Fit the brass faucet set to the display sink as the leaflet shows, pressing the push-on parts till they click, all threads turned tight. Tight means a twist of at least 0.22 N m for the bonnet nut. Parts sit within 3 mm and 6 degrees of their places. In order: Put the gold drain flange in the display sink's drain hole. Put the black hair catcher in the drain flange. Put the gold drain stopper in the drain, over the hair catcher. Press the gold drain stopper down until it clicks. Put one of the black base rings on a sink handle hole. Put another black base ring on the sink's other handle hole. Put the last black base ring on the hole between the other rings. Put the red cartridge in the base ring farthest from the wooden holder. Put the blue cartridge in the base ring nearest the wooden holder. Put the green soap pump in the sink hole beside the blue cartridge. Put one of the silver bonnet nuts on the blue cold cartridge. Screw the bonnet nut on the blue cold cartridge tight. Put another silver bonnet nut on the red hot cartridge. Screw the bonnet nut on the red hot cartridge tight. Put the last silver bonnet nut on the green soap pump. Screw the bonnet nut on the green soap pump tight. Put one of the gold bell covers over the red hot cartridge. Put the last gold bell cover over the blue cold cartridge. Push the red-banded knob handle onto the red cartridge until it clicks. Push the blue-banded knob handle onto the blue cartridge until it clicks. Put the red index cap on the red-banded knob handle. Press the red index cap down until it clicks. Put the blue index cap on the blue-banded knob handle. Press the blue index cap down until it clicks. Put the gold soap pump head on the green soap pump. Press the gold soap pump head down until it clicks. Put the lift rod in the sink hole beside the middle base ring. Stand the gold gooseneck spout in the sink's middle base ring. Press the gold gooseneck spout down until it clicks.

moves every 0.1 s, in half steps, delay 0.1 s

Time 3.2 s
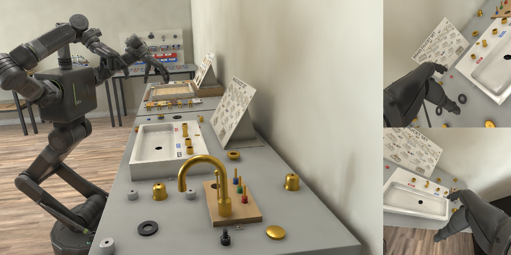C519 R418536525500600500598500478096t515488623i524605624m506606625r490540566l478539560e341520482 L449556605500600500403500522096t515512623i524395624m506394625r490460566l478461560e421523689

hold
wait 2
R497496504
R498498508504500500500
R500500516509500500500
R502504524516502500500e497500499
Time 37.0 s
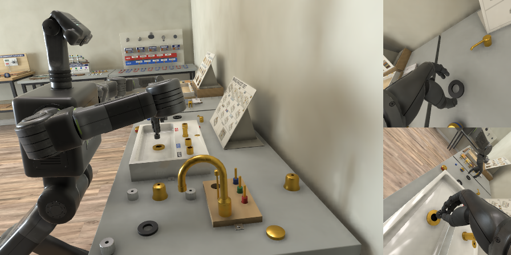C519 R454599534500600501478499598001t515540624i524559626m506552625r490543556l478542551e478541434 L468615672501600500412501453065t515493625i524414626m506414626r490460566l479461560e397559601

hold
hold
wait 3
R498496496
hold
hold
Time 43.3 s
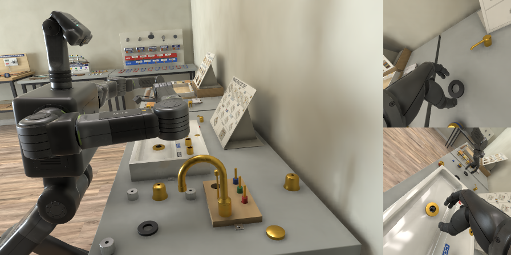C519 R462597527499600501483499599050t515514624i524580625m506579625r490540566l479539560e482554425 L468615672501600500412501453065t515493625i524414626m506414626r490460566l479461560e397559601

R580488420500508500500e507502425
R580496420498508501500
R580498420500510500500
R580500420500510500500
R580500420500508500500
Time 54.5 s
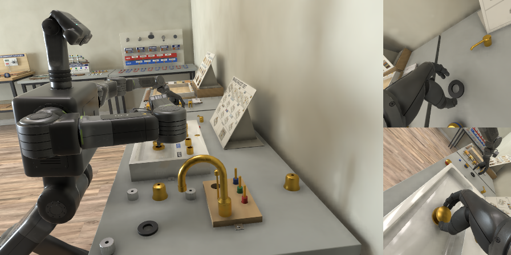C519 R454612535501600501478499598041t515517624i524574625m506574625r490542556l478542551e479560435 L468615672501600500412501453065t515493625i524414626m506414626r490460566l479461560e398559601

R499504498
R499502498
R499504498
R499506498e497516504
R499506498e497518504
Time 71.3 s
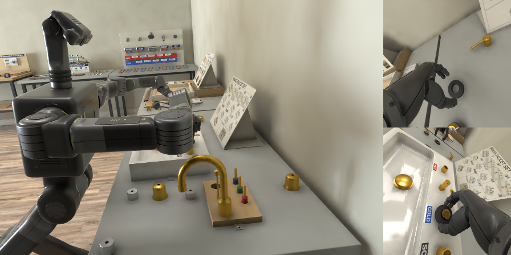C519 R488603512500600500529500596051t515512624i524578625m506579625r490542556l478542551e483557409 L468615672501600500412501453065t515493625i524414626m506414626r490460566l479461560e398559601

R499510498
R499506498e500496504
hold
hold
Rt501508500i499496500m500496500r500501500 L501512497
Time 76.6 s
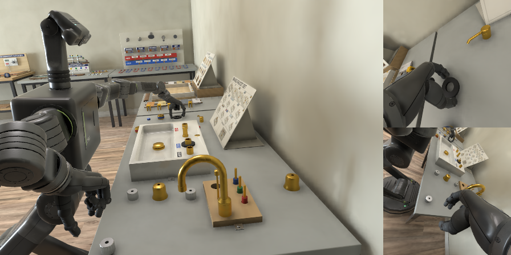C519 R440583362501600501530499595042t515518624i524576625m506576625r490540566l478539560e365559336 L468624672501600500412501453064t515493624i523413626m506414625r490460566l479461560e402562601

hold
hold
Lt500496500i500503500m500505500
Lt500495500i500504500
R504500500 Lm500505500
Lt500495500i500504500m500505500
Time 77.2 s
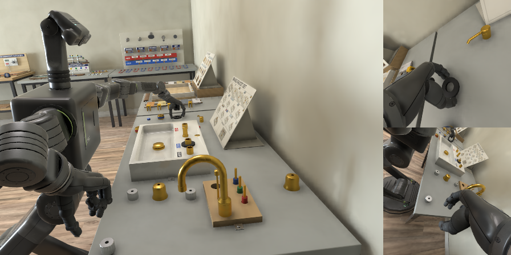C519 R441583363501600501530499595042t515518624i524576625m506576625r490540566l478539560e365559335 L468624672501600500412501453060t515491624i523415626m506417625r490460566l479461560e402562601

Lt500495500i500504500m500505500
Li500504500m500505500
Lt500501500i500504500m500499500
Lt500501500i500505500m500499500
Li500505500
Li500505500
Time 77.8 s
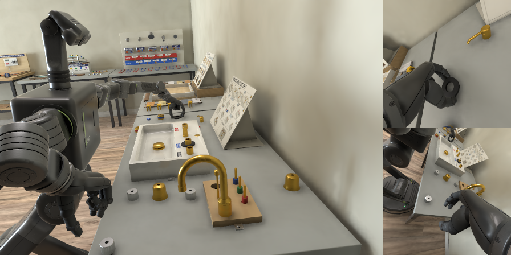C519 R441583363501600501530499595042t515518624i524576625m506576625r490540566l478539560e365559335 L468624672501600500412501453054t515490624i524420626m506420625r490460566l479461560e403562601

Lt500496500i500501500m500502500
Lt501491499i500503499m500504499r500500498l500499498
Lt501488499i500504499m500505499r500500497l501500497
Lt501490499
L503496496t500490499i499506499m500505499r500500497l501500497
L503478489500504500500r500500497
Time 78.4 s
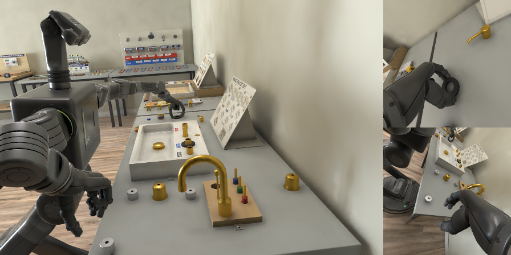C519 R441583363501600501530499595042t515518624i524576625m506576625r490540566l478539560e365559335 L468624672500600500412500453052t515488624i524421625m506421625r490460563l479461557e402562601

L506458474500508500500l500500498
L511446444500512500500r500499497l500500498
R501500497 L515448414500516500500
L514456397500518500500t501490500i500505500r500499497l500499498
L516464391500518500500
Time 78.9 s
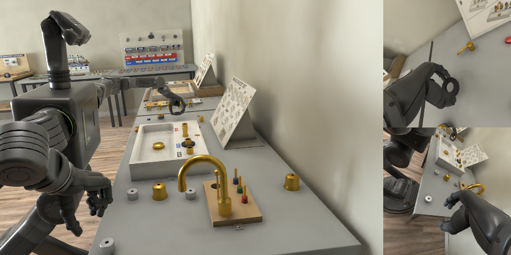C519 R441583363501600501530499595042t515518624i524576625m506576625r490540566l478539560e365559335 L470614659500600501407501462051t515488624i524422625m506422625r490459559l479461554e391556602

L518468387498518501500
L519470389498518501500r500499498l500499499
L520472387498518501500
L518472387498518501500
L518474390498520501500e483502498
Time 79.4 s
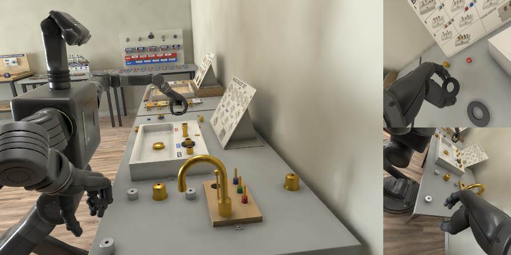C519 R441583363501600501530499595042t515518624i524576625m506576625r490540566l478539560e365559335 L474606630500600501403501477051t515488625i524422625m506422625r490458556l478459552e378551601

L519474392498520501500
L521472388500518500500
L519474389498518501500
L518474387498518501500
L518474390498518501500
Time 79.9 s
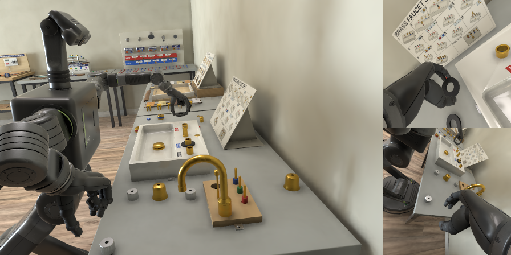C519 R441583363501600501530499595042t515518624i524576625m506576625r490540566l478539560e365559335 L478599601500600501400500494051t515488625i524422625m506422625r490458556l478459552e376551600

L518474390500518500500
L518476390500518500500
L519482392498518501500
L519488401498518501500
L514498422498514501500
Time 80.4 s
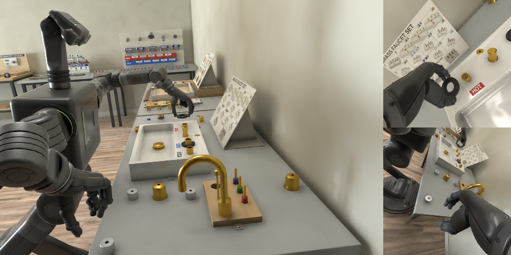C519 R441583363501600501530499595042t515518624i524576625m506576625r490540566l478539560e365559335 L482594573500600501401500510051t515488625i524422625m506422625r490458556l478459552e384553602

L509504450500508500500
L504510470500506500500
L503512485
L503512494
L504508498
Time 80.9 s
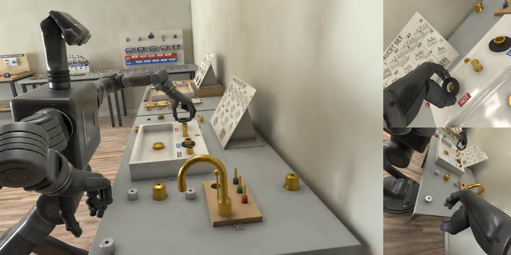C519 R441583363501600501530499595042t515518624i524576625m506576625r490540566l478539560e365559335 L483596562500600501401500516051t515488625i524422625m506422625r490458556l478459552e390554602

hold
L503500501500502500500
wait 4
L503500501
L504502503
hold
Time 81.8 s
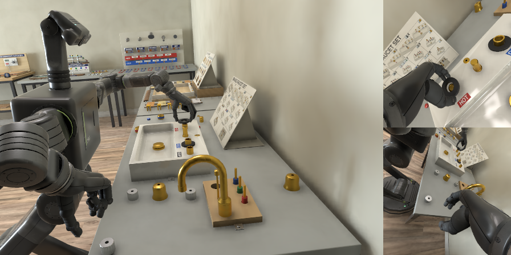C519 R441584363501600501530499595042t515518624i524576625m506576625r490540566l478539560e365559335 L484596562500600501401500517051t515488625i524422625m506422625r490458556l478459552e391555602

hold
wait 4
L503502501
L504504500498500501500
L505508502t502489499i499505500m500504500r500499500l500499499
L504510503499500503500
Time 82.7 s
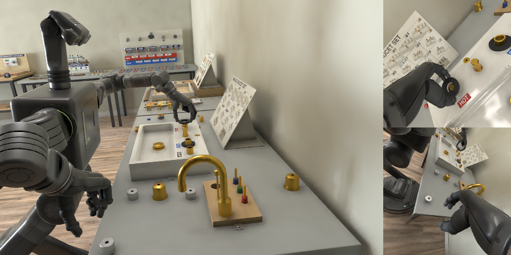C519 R441584363501600501530499595042t515518624i524576625m506576625r490540566l478539560e365559335 L484597562500600500401500517051t515488625i524422625m506422625r490458556l478459552e391555602

L504508503499500503500
L503506501
L502506499
L500506500
L501508502
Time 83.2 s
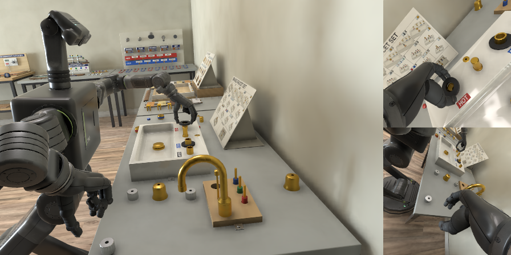C519 R441584363501600501530499595042t515518624i524576625m506576625r490540566l478539560e365559335 L485599562499600500402499517051t516487625i524421626m506421626r490457556l478458551e392555602

L503510501t500490499i499506499m500505499
L503510501
L502510499
L503512501
L503512501
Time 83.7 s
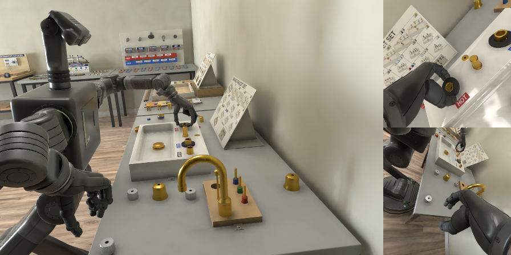C519 R441584363501600501530499595042t515518624i524576625m506576625r490540566l478539560e365559335 L484602562498600500401499517051t516488625i523422626m506422625r490457556l478458551e391555602

L503510501
L502510499
L502512499
L502512499
L503510501
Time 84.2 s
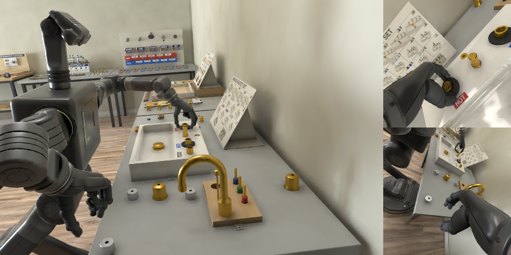C519 R441584363501600501530499595042t515518624i524576625m506576625r490540566l478539560e365559335 L485605562498600499401499517051t515488624i523422626m506422625r490457556l478458551e391556602

hold
L501502502
hold
Lt499489499
Lt499492500i500504500m500503500
Lt500497500i500501500m500501500
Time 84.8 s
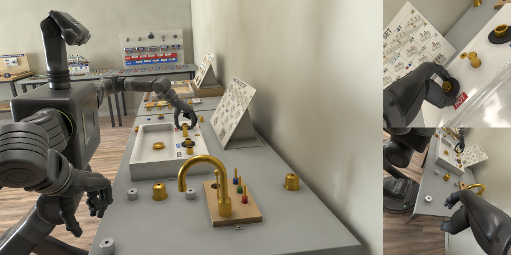C519 R441584362501600501530499595042t515518624i524576625m506576625r490540566l478539560e365559335 L485606562499600499402499517051t515488624i523422625m506422625r490457556l478458551e391556602

L503500501500500500500t501500500i500499500m500499500
Lt501501500i500498500
Lt501502500i500498500m500498500
Lt500502500i500497500m500497500
L502500499t500505500i500493500m500493500r500501501l500501501
Lt500503500m500492500r500502504
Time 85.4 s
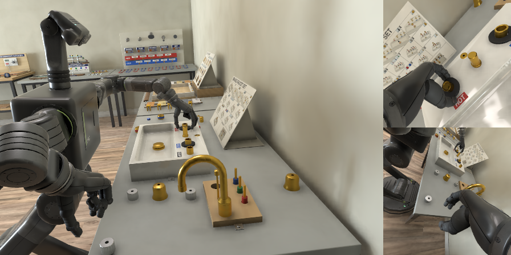C519 R441584363501600501530499595042t515518624i524576625m506576625r490540566l478539560e365559335 L485606563499600500401499517056t515491625i524420626m506420625r490457556l478458551e391556602

Lt500501500i500496500m500493500r500501504l501502505
Lt500499500m500495500r500501507l501501503
L503496501l501501506
L503478501r500501505
L500456504m500502500l500501504
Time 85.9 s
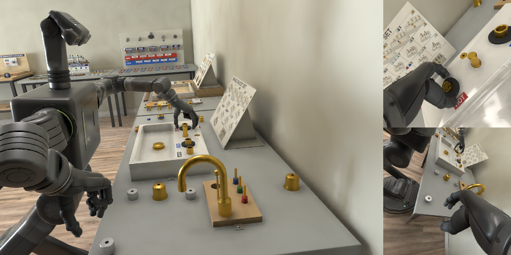C519 R441584363501600501530499595042t515518624i524576625m506576625r490540566l478539560e365559335 L485605562499600499402499517065t515493625i524414626m506411625r490459563l478460555e391556602

L493446520m500503500l500500502
L482450542t500499500m500501500l500500501
L467472573t499500500m500501500
L459494595
L453508605e426488490
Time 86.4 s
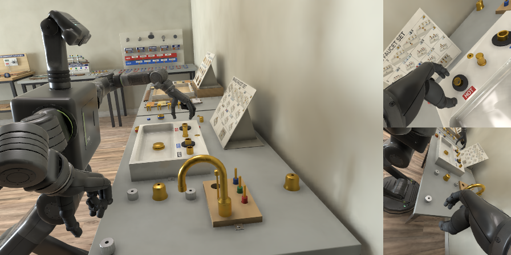C519 R441584362501600501530499595042t515518624i524576625m506576625r490540566l478539560e365559335 L481595571499600500402499517064t515492625i524414626m506413625r490460566l478461559e384553602

L453514605e432492487
L453518605
L453522605502500499500
L454526603t501500500
L456532599
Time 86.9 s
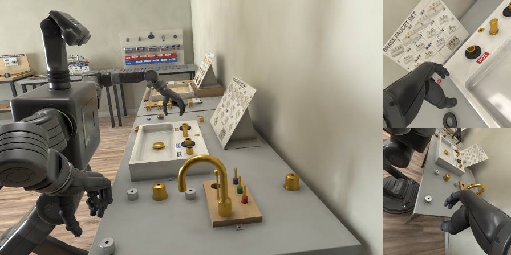C519 R441583363501600501530499595042t515518624i524576625m506576625r490540566l478539560e365559335 L468599598500600499401500517064t514493625i524414626m506413625r490460566l478461559e368549598

L457542596
L462550585
L474550557
L486544533
L494534515
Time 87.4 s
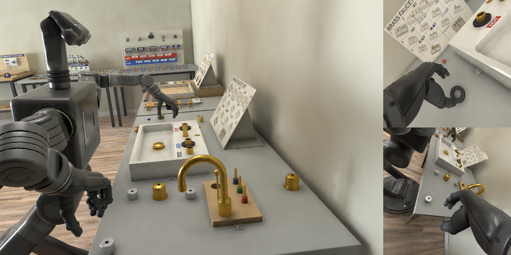C519 R441583363501600501530499595042t515518624i524576625m506576625r490540566l478539560e365559335 L457610621500600500401500517064t515493625i524414626m506413625r490460566l478461559e365549597

L498522505
L501512502
L502506499
L504502498
hold
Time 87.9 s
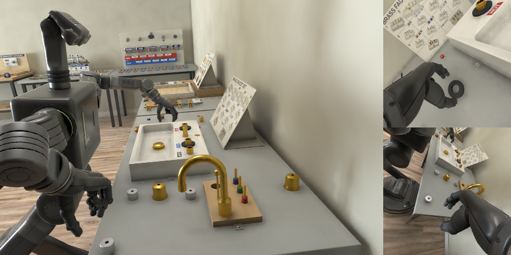C519 R441583363501600501530499595042t515518624i524576625m506576625r490540566l478539560e365559335 L456616623500600500401500517064t515493625i524414626m506413625r490460566l478461559e366550598

hold
hold
L502500499
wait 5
L502498499
hold
hold
L504514498
L504530498
L504538498
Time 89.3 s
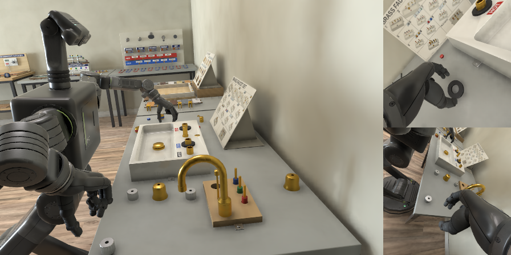C519 R441583363501600501530499595042t515518624i524576625m506576625r490540566l478539560e365559335 L457617623500600500401500517064t515493625i524414626m506413625r490460566l478461559e366550598

L502532499
L502526499
L502516499
L502508499
hold
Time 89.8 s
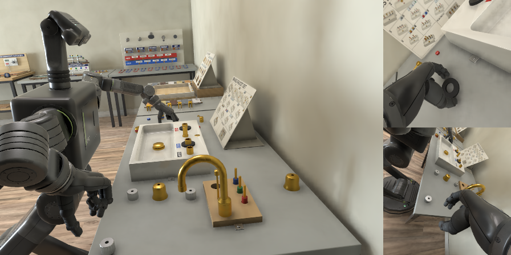C519 R441583363501600501530499595042t515518624i524576625m506576625r490540566l478539560e365559335 L457624623500600500401500517064t515493625i524414626m506413625r490460566l478461559e368551599

L502502499500500500500
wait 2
Lt500496500i500504500m500505501
hold
Li500505500m500505500
L500504500t500496500i500505500m500505500
Lt500496500i500505500m500505500
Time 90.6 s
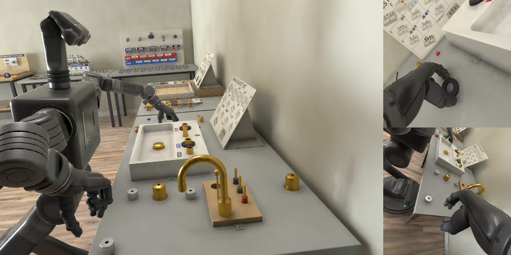C519 R441584363501600501530499595042t515518624i524576625m506576625r490540566l478539560e365559335 L457624623501600500401501517058t515490625i524418626m506417626r490460566l478461559e368551599

Lt500496500i500505500m500505500
Lt500496500i500505500m500505500
Lt499500500i500501500m500501500
Lt500495500i500502500m500501500
Lt500490499i499504499m500503499r500500497l500500497
Lt500489499l501500497
Lt500489499i499505499m500505499
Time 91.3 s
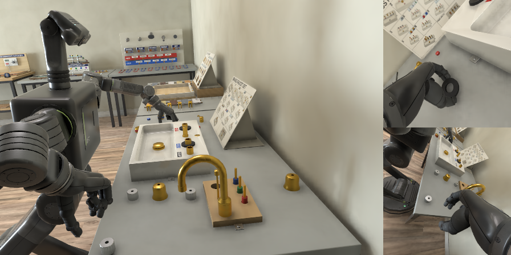C519 R441584363501600501530499595042t515518624i524576625m506576625r490540566l478539560e365559335 L457624623501600500401501517052t515489625i524422626m506421625r490460565l478461559e368551599

L500492500r500500497l501499498
L502470499500502500500l501499498
L507440487500504500500e484500495
L512416468500508500500t501490499r500500497l500500498
L518412449500512500500
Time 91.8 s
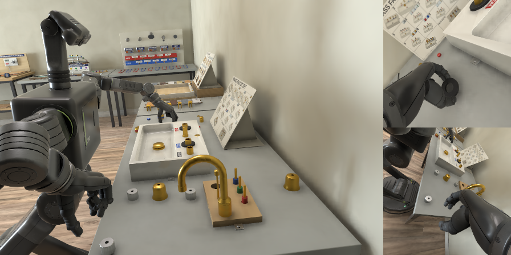C519 R441583363501600501530499595042t515518624i524576625m506576625r490540566l478539560e365559335 L457619622500600500402500519051t515488624i523423625m506422625r491460561l479460555e367551598

L524422428500512500500
L534438411500512500500r499499498l500499498
L536452403500512500500
L538464398498512501500
L537470393498512501500r500499499l500499499
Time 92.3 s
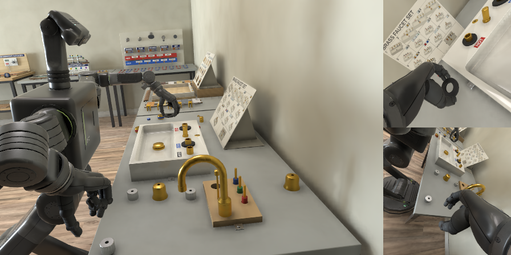C519 R441583363501600501530499595042t515518624i524576625m506576625r490540566l478539560e365559335 L463600603501600501404501529051t515488624i523423625m506421625r490459558l479459552e366549598

L537474393498514501500
L538476395500514500500
L537476393500512500500r500499499
L537476393500512500500
L537478393498512501500
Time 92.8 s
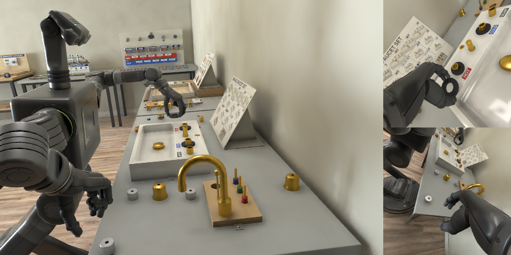C519 R441583363501600501530499595042t515518624i524576625m506576625r490540566l478539560e365559335 L473594575500600500408500539051t515488624i523423625m506421625r490458557l478458551e376551600

L537478396498512501500
L537482396500512500500
L538486398499512498500e590512499
L532494412499510498500
L524502435500508500500
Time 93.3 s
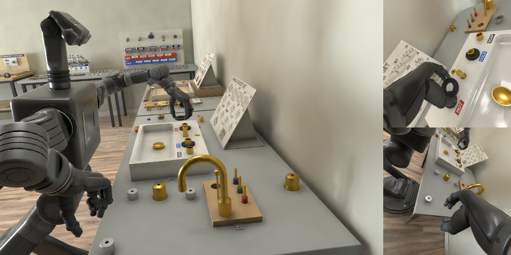C519 R441584363501600501530499595042t515518624i524576625m506576625r490540566l478539560e365559335 L482589548500600500413500549051t515488624i523423625m506421625r490458556l478458551e397555602

L515510460500506500500
L510512476
L506512490
L503508496
L502506499
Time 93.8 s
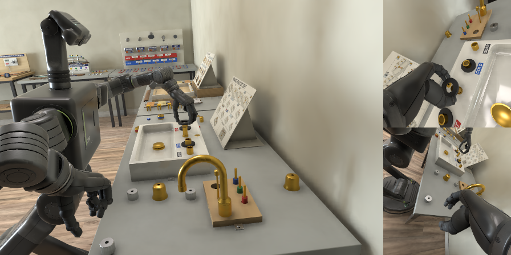C519 R441584362501600501530499595042t515518624i524576625m506576625r490540566l478539560e365559335 L485591537500600500415500553051t515488624i523423625m506421625r490458556l478458551e407557600

hold
hold
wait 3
L502500504
hold
hold
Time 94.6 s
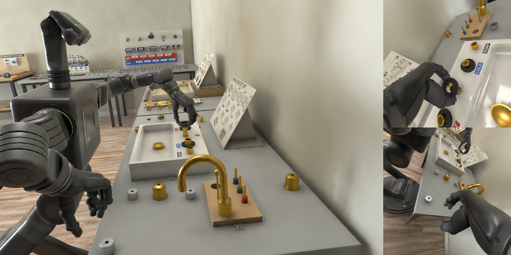C519 R441584362501600501530499595042t515518624i524576625m506576625r490540566l478539560e365559335 L485591537501600500415500553051t515488624i523423625m506421625r490458556l478458551e407557600

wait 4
L503502501
L503506501
L502510499499502503500
L500510500
L502508499
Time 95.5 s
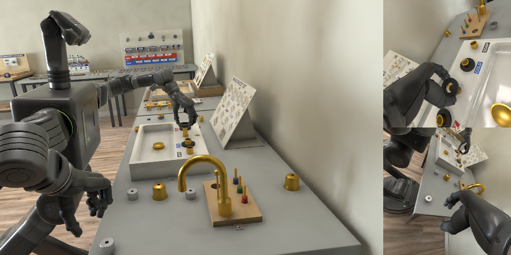C519 R441584362501600501530499595042t515518624i524576625m506576625r490540566l478539560e365559335 L485593537500600500416500554051t515488624i523423625m506421625r490458556l478458551e407557600

L503506501
L503506501
L501506502
L501508502
L501510502
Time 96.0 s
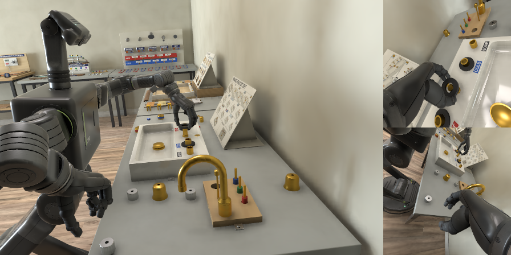C519 R441584362501600501530499595042t515518624i524576625m506576625r490540566l478539560e365559335 L485595537500600500416500554051t515488624i523423625m506421625r490458556l478458551e407557600

L503510501
L502512499
L502512499
L503512501t499490499i500505500r500499500
L501510502
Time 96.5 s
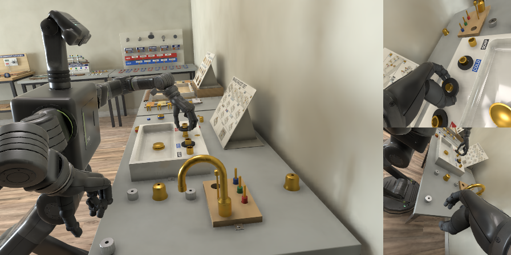C519 R441584362501600501530499595042t515518624i524576625m506576625r490540566l478539560e365559335 L485598536500600500416500554051t515488624i523423625m506421625r490458556l478458551e407558600

L501510502
L501512502
L503512501
L503510501
L502510499
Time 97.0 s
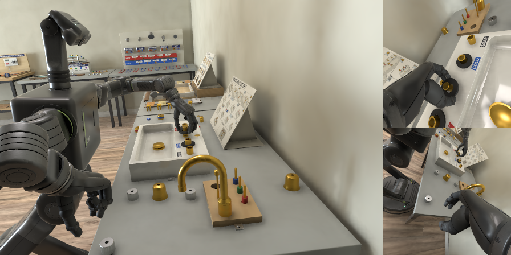C519 R441584362501600501530499595042t515518624i524576625m506576625r490540566l478539560e365559335 L485601537500600500416500554051t514488624i524423626m506421625r490457556l478458551e406559600

L502512499t502490499
L501512502
L501512502
L503512501
L503512501
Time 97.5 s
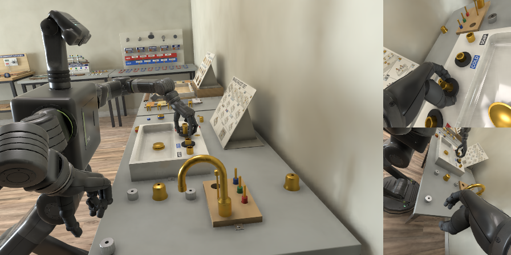C519 R441584362501600501530499595042t515518624i524576625m506576625r490540566l478539560e365559335 L485604537499600500416500554051t515488624i524423626m506421625r490457556l478458551e406559600

L503510501
L501508502
hold
hold
Lt500493499i500504499m500504499
Lt500498500i500501500m500501500
